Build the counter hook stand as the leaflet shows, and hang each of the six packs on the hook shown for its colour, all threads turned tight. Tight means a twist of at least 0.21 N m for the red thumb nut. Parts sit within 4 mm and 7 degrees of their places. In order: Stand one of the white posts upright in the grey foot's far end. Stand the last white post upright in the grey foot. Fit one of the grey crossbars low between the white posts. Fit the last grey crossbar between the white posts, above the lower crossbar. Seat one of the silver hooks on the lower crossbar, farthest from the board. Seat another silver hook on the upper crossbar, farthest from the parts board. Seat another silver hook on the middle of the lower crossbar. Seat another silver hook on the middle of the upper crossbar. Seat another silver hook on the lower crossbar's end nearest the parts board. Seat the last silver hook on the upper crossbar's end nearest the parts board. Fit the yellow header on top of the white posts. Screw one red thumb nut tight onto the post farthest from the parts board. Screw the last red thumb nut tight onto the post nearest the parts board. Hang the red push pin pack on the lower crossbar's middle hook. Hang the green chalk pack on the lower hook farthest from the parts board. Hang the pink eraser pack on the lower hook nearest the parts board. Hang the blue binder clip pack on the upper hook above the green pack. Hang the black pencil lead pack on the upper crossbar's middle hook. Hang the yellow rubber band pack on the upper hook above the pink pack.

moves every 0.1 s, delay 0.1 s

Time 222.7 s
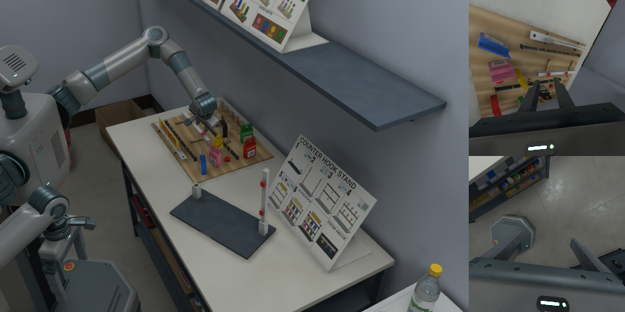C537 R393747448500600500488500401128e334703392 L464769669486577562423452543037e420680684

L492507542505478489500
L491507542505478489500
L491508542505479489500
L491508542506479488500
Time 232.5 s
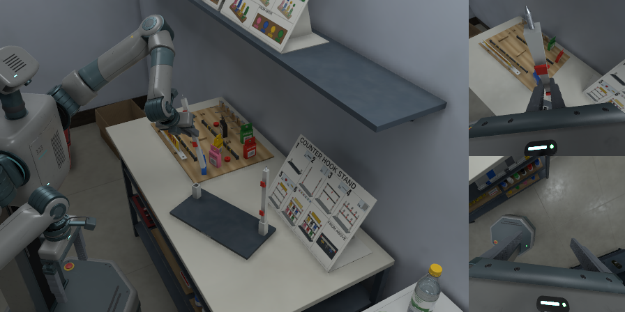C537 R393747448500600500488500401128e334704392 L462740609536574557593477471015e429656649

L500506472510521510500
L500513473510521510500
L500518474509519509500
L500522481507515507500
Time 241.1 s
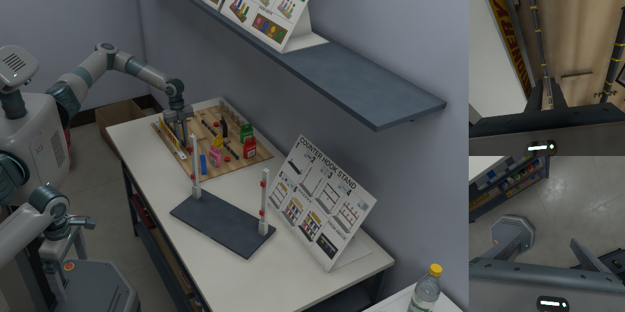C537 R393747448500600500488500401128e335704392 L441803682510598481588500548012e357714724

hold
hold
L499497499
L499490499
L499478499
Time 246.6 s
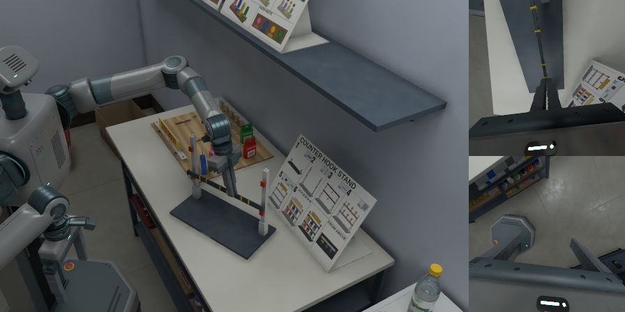C537 R393747448500600500488500401128e334704392 L498770559517598487560500580005e444691641

L505499507
L502499506
L499499505
L497498504
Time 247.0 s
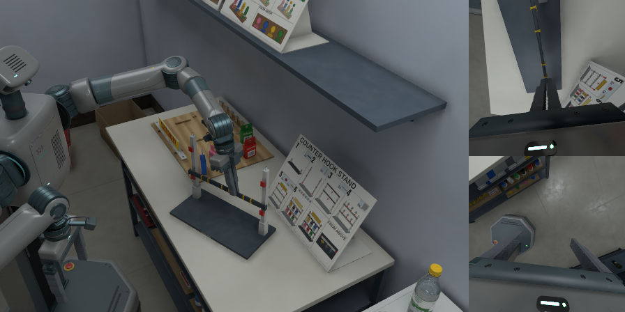C537 R393747448500600500488500401128e334704392 L499770560517598487559500581005e444692642

L497498504
L498498504500501501500
L499499504
L500500504500502500500
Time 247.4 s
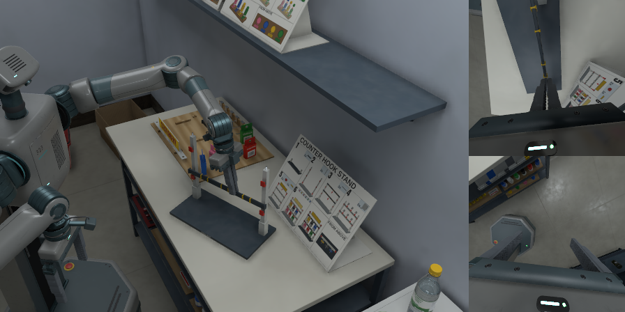C537 R393747448500600500488500401128e334704392 L499770561517598487560500580005e444692642

L500500504501502500500
L500502503
L500504502
L500506501
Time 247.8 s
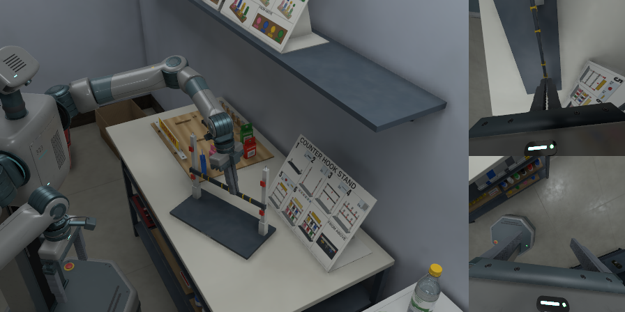C537 R393747448500600500488500401128e334704392 L499770562517598487561500579005e444692643

L501506501500500500500
L500507500
L500508501
L499510501e501505498
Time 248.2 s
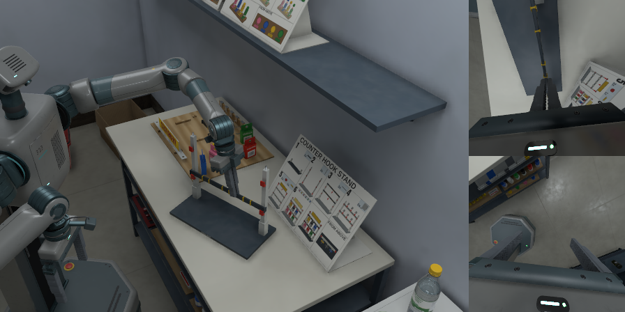C537 R393747448500600500488500401128e334704392 L500774561516598487561500579005e445694642

L499509500e501504497
L499506500e501501496
hold
hold
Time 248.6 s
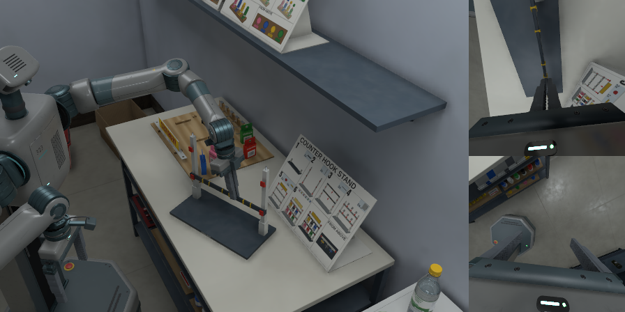C537 R393747448500600500488500401128e334704392 L500776561517598487561500579005e445694642

hold
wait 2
L499500501500500500521
hold
hold
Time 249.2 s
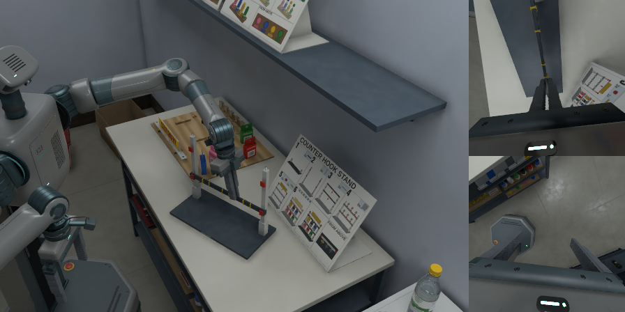C537 R393747448500600500488500401128e334704392 L500776561517598487561500579023e445694642

hold
L499497501
L499489501
L499480503
L499467510
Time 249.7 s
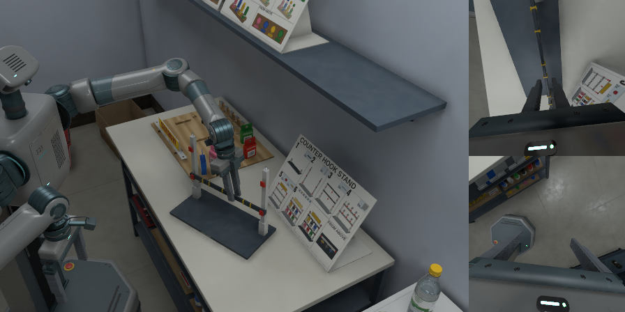C537 R393747448500600500488500401128e334704392 L500775561517598487561500579026e445694642

L498459521
L495461538
L492469553
L488481563499502500500
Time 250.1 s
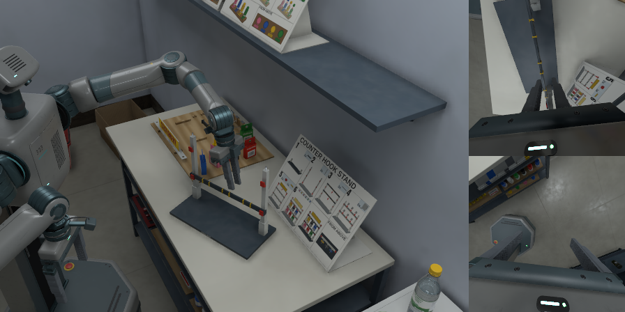C537 R393747448500600500488500401128e334703392 L499764567517598487561500579026e442688647

L485490567499503500500
L483497567498505500500e471504561
L481501567498505499497e468507560
L480504567498506499500e465508558
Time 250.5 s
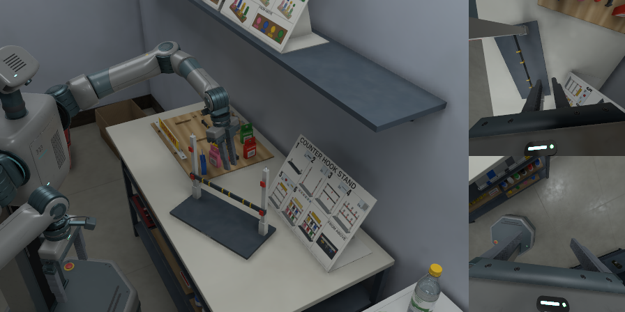C537 R393747448500600500488500401128e334704392 L495759588517597485564500577026e434687667

L480506567498506499500
L480508566498506499500
L480510566498506499500
L480511565498506499500
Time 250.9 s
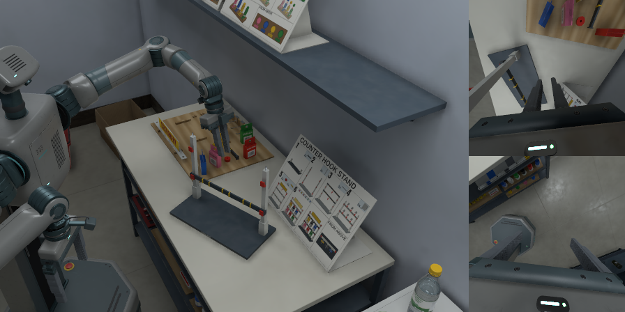C537 R392747448500600500488500401128e334704392 L489761609518597482569501573023e421690686

L480512565498506499500
L480514565498506499500
L480515565498506499500e455516536
L481516565498506498500
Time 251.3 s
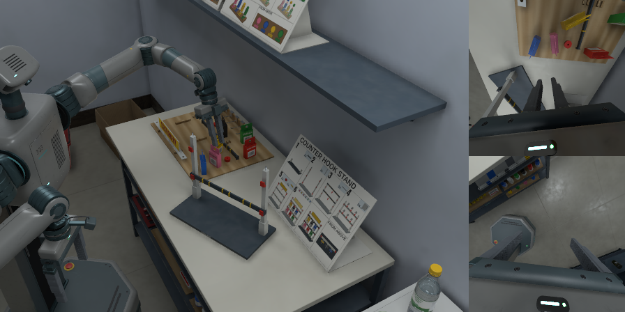C537 R393747448500600500488500401128e334704392 L482766634518596477574502567023e402699705

L482517565498506498500
L483518565498506498500
L485518565499506498497
L487519564499506498500
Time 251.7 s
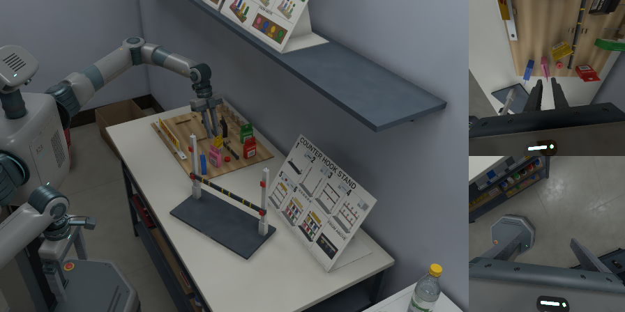C537 R392747448500600500488500401128e334703392 L477771653518595474578502562023e391703713

L488521564499505498500
L491522564498505498500
L494524564498506498500
L498525563498506498500
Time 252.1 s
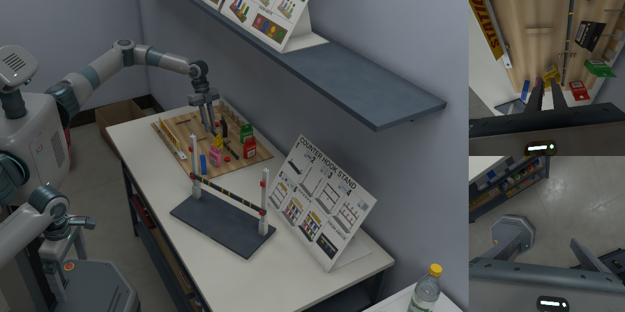C537 R393747448500600500488500401128e334703392 L473778674519594471582501557020e379707718

L503527561499505498500
L508529554499504498500e509504497
L511530544500503498500e516504495
L511526529e517503494
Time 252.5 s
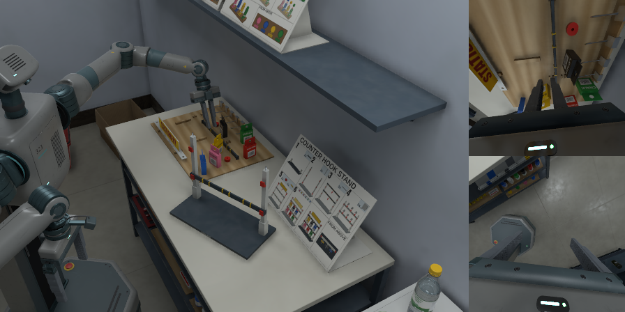C537 R393747449500600500488500401128e334703392 L474787694518593467586501551020e377710719

L508521517
L504512507
hold
hold
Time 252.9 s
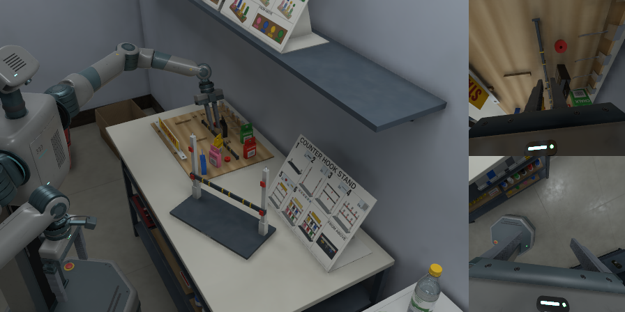C537 R393747448500600500488500401128e334704392 L477795702519592467587500550020e382711717

L499500500
hold
hold
hold
hold
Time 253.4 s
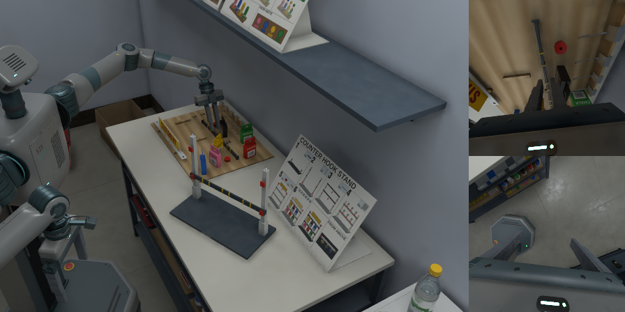C537 R393747448500600500488500401128e334704392 L477796702519593467587500550020e382711717

L500498499
hold
hold
L499498499
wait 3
L498506499
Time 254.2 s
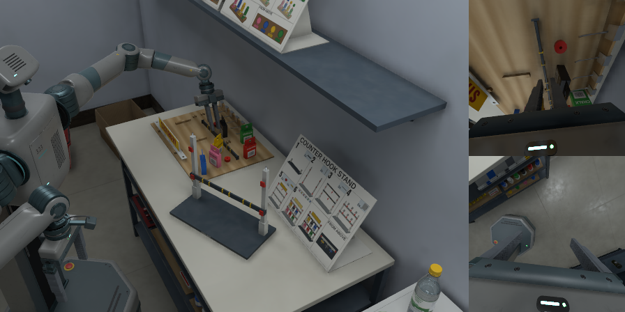C537 R393747448500600500488500401128e334704392 L477795702519593467587500550020e382711717

L498513498500500499500
L498519498
L498520498
L499514499
